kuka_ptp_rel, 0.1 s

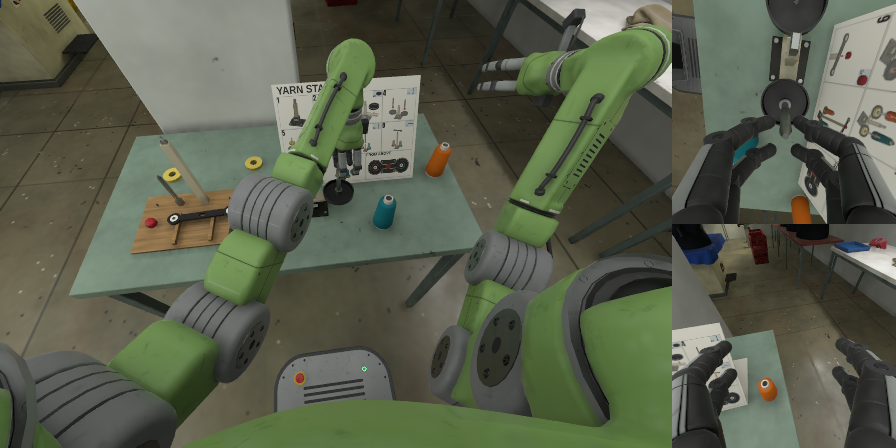R joints 35 3 83 55 51 -103 108, 622 -471 348, 83 -17 -53, -21 -98 -1, 116, tips 18 -66 147, 18 66 147, -18 66 146, -18 -66 147. L joints -30 45 51 13 54 -141 -89, 586 -94 161, 0 1 -100, 99 10 0, 19, tips 19 17 146, 18 -18 146, -18 -16 146, -18 16 146. Torso joints 587. Base. Camera 103 -11 659, 53 -6 -85, -12 -99 0

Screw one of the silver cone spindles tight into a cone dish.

R: PTP_REL {A1 -0.01, A2 0.12, A3 0.05, A4 -0.10, A5 0.03, A6 -0.10, A7 0.08}
R: GRIP(116.5)
L: PTP_REL {A1 0.43, A2 0.98, A3 -1.17, A4 0.03, A5 0.08, A6 0.30, A7 11.67}
L: GRIP(19.8)
SET_torso({t1 -0.8})
